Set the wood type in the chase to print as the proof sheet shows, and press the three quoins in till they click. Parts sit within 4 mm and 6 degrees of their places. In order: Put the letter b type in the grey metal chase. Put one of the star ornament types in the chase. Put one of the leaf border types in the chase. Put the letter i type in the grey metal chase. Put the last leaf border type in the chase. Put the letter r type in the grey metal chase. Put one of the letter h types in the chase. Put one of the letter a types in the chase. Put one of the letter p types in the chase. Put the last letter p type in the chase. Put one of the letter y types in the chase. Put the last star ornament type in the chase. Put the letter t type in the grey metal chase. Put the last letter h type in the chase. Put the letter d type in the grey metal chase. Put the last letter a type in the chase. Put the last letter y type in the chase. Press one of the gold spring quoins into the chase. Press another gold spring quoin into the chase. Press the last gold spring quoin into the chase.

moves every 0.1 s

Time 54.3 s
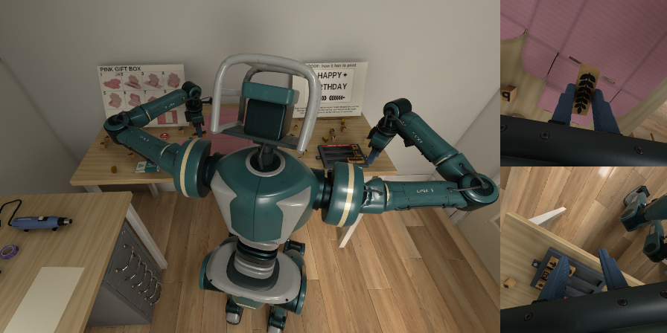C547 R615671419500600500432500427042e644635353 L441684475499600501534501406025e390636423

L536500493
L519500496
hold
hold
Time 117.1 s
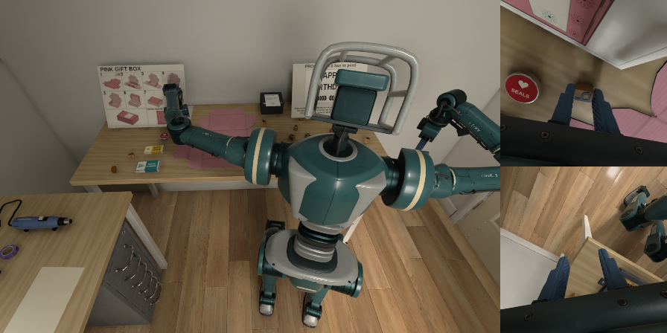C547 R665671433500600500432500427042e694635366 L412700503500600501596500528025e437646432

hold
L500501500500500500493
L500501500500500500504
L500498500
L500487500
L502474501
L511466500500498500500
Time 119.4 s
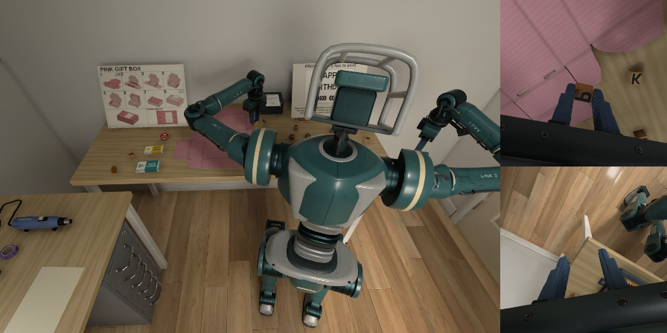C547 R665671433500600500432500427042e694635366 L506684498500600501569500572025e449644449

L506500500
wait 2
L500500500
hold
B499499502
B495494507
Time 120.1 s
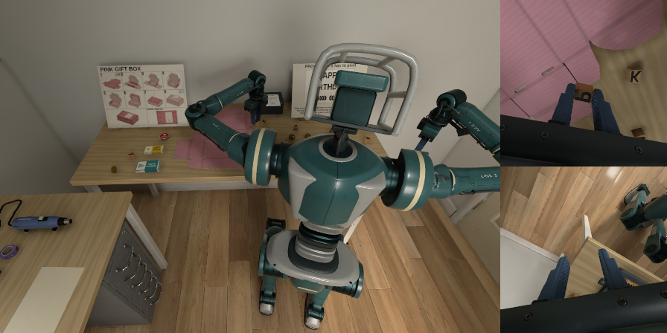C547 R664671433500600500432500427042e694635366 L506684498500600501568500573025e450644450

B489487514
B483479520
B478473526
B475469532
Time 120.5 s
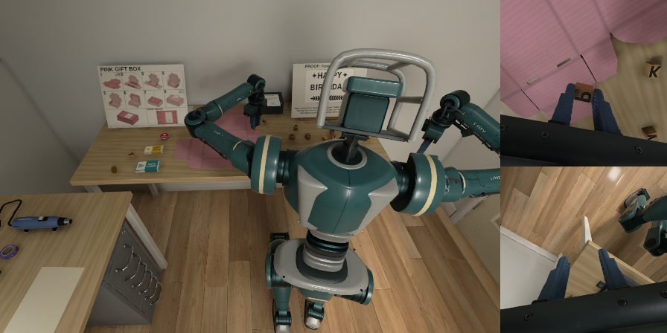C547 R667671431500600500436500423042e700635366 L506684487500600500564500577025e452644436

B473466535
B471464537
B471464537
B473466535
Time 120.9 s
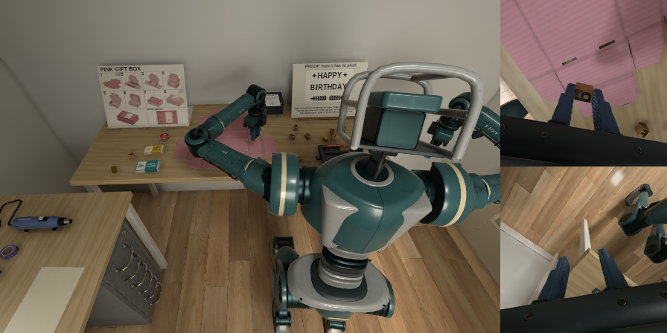C547 R672671427500600500445500417042e712635367 L505684466500600501556500583025e458644409

B475469532
B478473528
B483479522
B488486515
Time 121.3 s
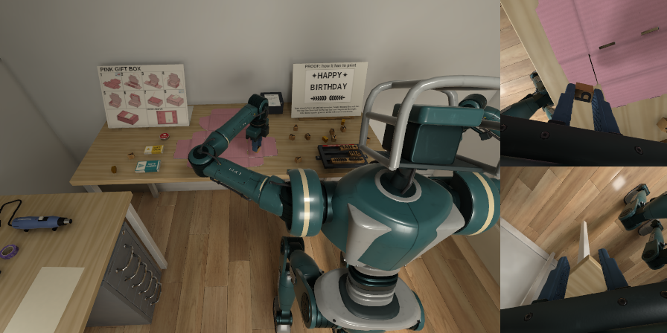C547 R677671425500600500452500412042e721635368 L507684449500600501549499587025e464644389

B494493508
hold
hold
hold
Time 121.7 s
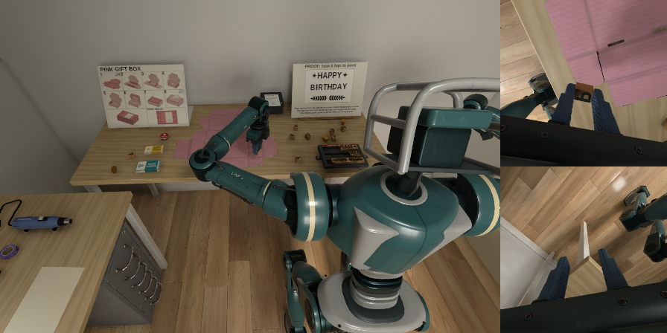C547 R677671425500600500453500412042e722635368 L507684447500600500547500588025e465644386

hold
L502500500
L514500503500498500500
L529500507500495500500
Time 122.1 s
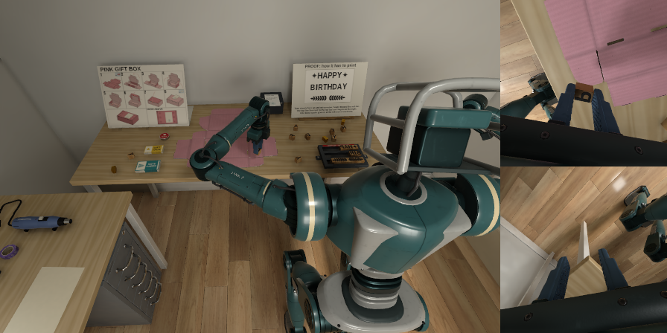C547 R677671425500600500453500412042e722635368 L509684447500600501546500589025e466644387

L546501511500492500500
L558501514500490500500
L564501516500490500500
L566501516500490500500
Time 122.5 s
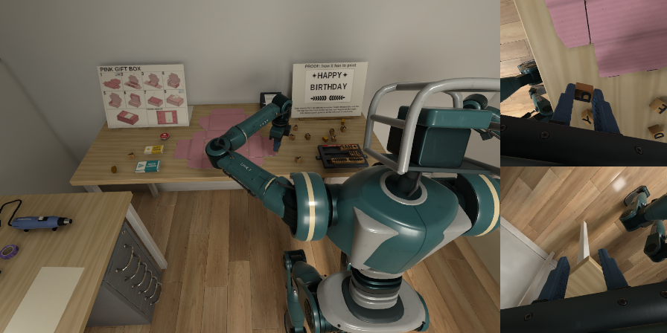C547 R677671425500600500453500412042e722635368 L532685452499600500534500594025e478644402

L566501516501489499500
L566501516501489499500
L566500516501489500500e552495532
L566500516500489500500e556495528
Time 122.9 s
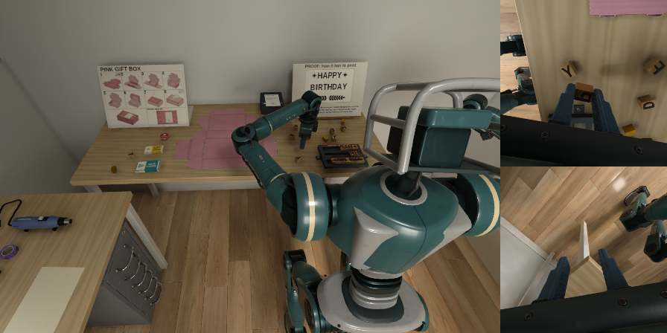C547 R677671425500600500453500412042e722635368 L557685457500600500521500598025e499644417

L566500516501489499500e558495524
L566502516501489499500
L563502515501490500500
L558505514501491500500
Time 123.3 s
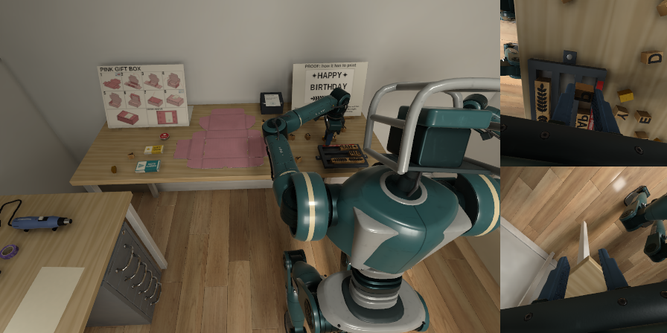C547 R677671425500600500453500412042e722635368 L588686464500600499503501600025e525642424

L540513510501493499500
L522519506501496499500
L507515503
hold
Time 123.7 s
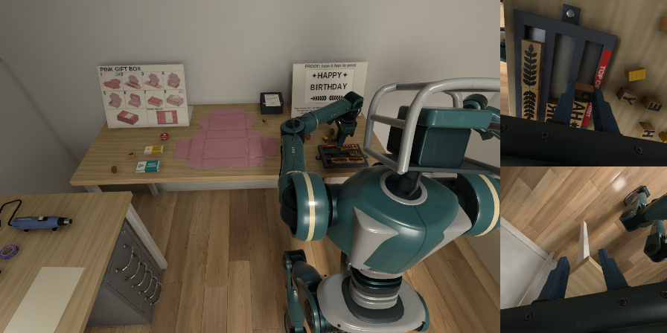C547 R677671425500600500453500412042e722635368 L600691466500600500496500600025e538644424

hold
hold
hold
L500503501
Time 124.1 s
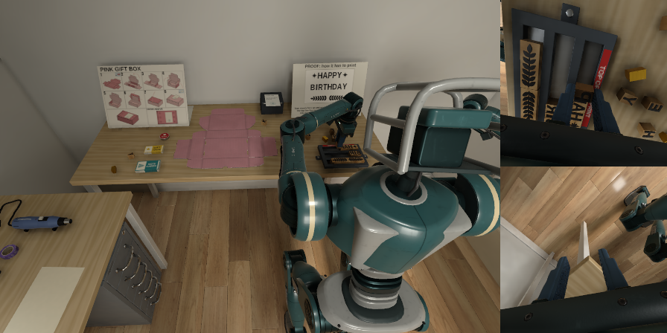C547 R677671425500600500453500412042e722635368 L600692466500600500496500600025e537644424

L500506501
L501509500
L501510500
L501511500
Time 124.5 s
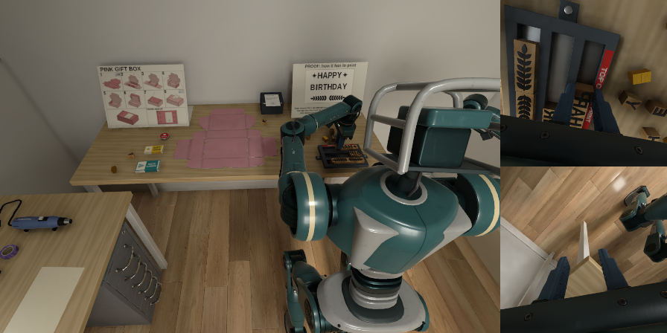C547 R677671425500600500453500412042e722635368 L600696466500600500496500600025e538646424

L500510500
L501507500
L502504500499500500500
L503502500
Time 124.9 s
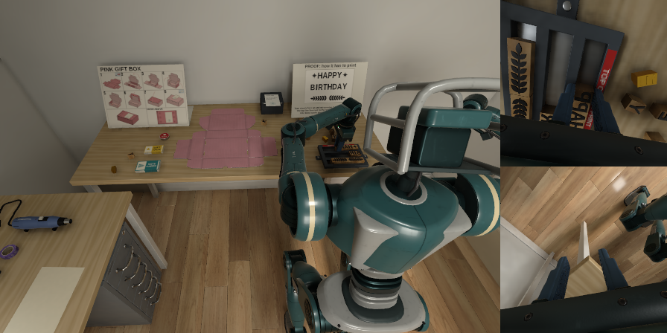C547 R677671425500600500453500412042e722635368 L601698466500600500496500600025e538647424

L501501500
hold
hold
L500500500500500500510
L500500500500500500507
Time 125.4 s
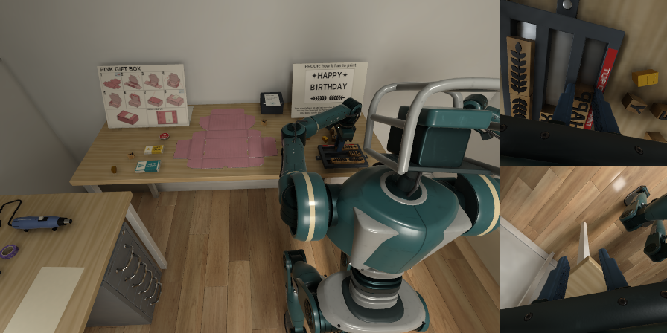C547 R677671425500600500453500412042e722635368 L601698466500600500496500600029e539647424

hold
hold
L500497500
L500491500
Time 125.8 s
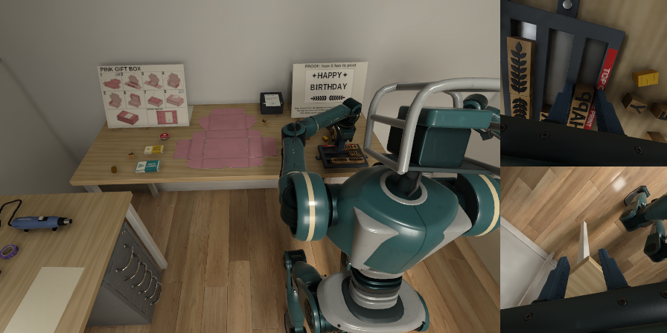C547 R677671425500600500453500412042e722635368 L601698466500600500496500600032e539647424

L494484498500504500500
L484480494500511500500
L468483489500521500510
L453491483499532500500
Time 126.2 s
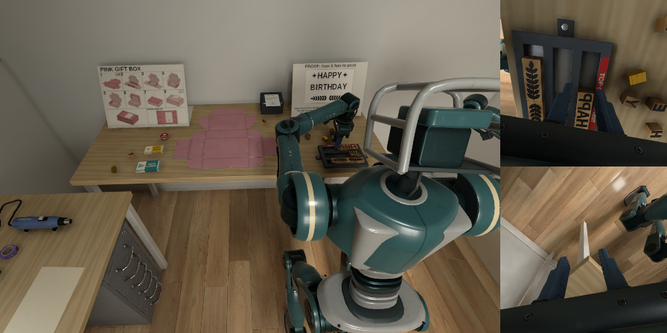C547 R677671425500600500453500412042e722635368 L594691464500600500513500599033e530644425

L444498479499539500500
L442501477499541500500
L442501477499540500500
L442501478499540500500
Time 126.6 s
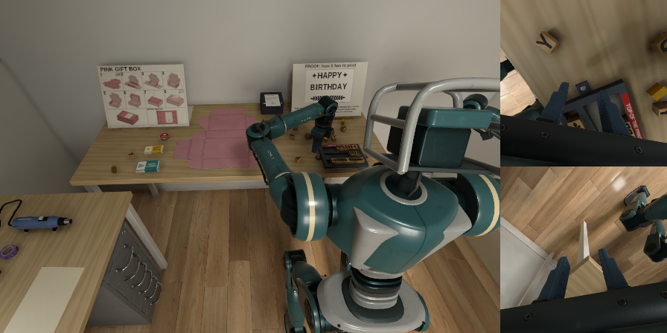C547 R677671425500600500453500412042e722635368 L570690456500600500564500577042e505645419

L450503481500535500500
L464509485500525500500
L479510491499514501500
L491506497499506501500
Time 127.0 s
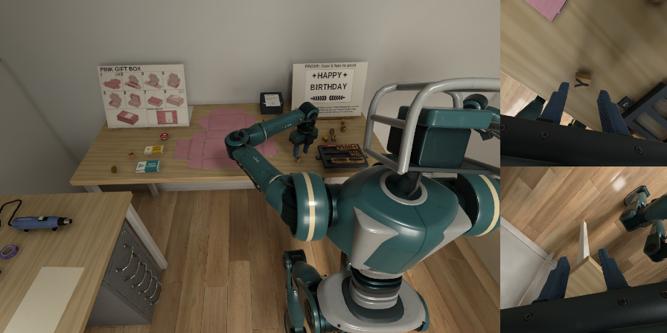C547 R677671425500600500453500412042e722635368 L554693450500600500588500547042e490647412

hold
hold
L501507500500498500497
L501513500500497500493
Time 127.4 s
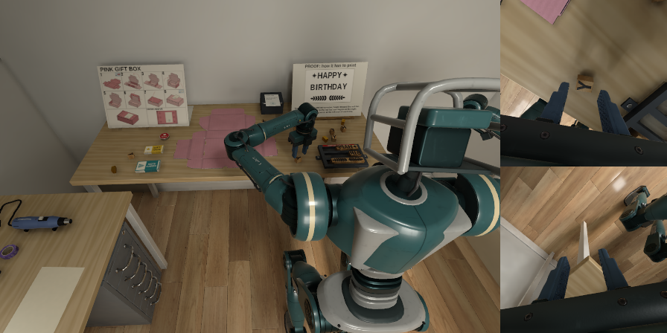C547 R677671425500600500453500412042e722635368 L554694450500600500588500547041e489647411

L501516500
L500514500
L500508500
hold
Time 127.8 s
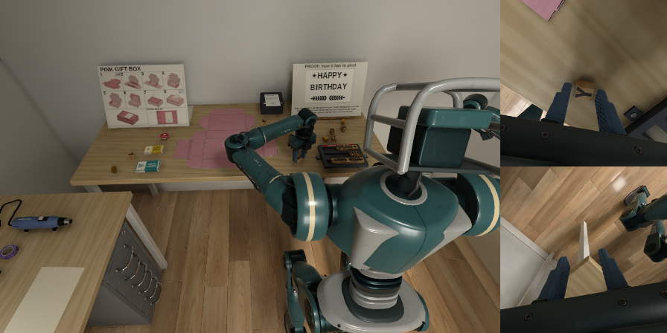C547 R677671425500600500453500412042e722635368 L554700450500600500588500548035e490650411

hold
L500501499500500500484
hold
L500501500
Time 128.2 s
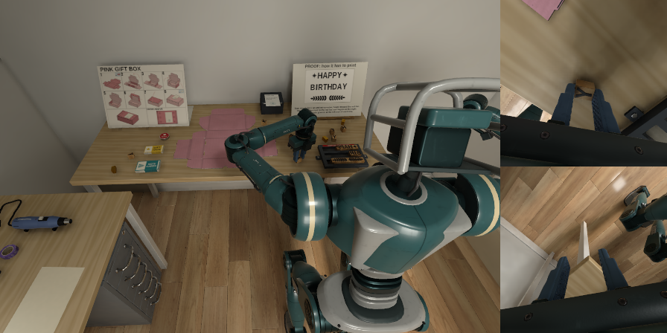C547 R677671425500600500453500412042e722635368 L554700450500600500588500548026e489650411

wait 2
L500501500500500500493
L500501500500500500504
L500499500
L500488501
L501476502500501500500
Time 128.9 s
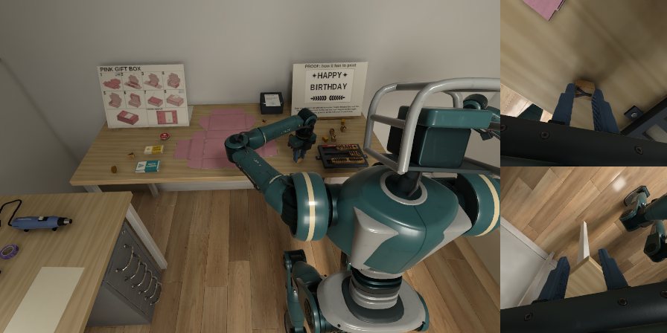C547 R677671425500600500453500412042e722635368 L554698450500600500588500548025e489649411

L507470504500509500500
L514472506500519500500
L522482509500529500500
L526494511500536500500
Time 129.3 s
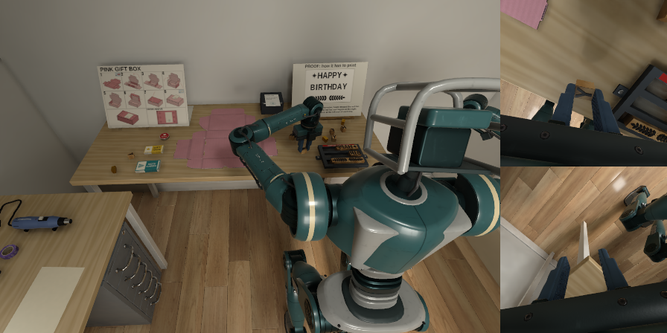C547 R677671425500600500453500412042e722635368 L559687452500600500597500525025e495644415

L528500512500540500500
L528500512500540500500
L528500511500540500500
L528500512500540499500
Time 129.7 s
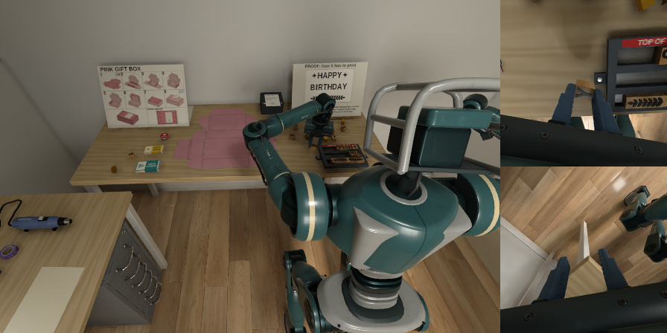C547 R677671425500600500453500412042e722635368 L571687457499600500595501468025e507643420

L528500512500540499500
L529500512500541500500
L529500512501541500500
L528500512500540499500
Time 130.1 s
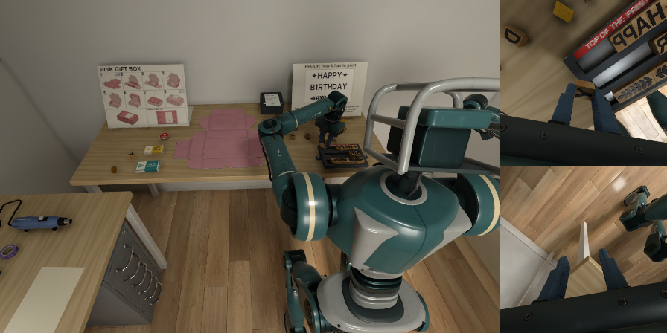C547 R677671425500600500453500412042e722635368 L583687461499600500560500420025e519642424

L527501512500539499500
L526503511500537500500
L521508508501530500500
L514513506501520500500
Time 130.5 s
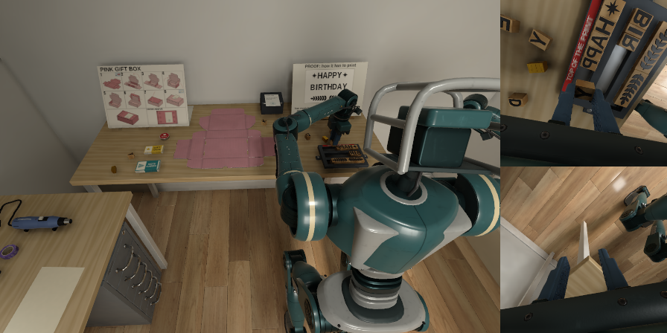C547 R677671425500600500453500412042e722635368 L594689465500600500513500401025e532642425

L506510503500510500500
hold
L500500500
hold
L500501500
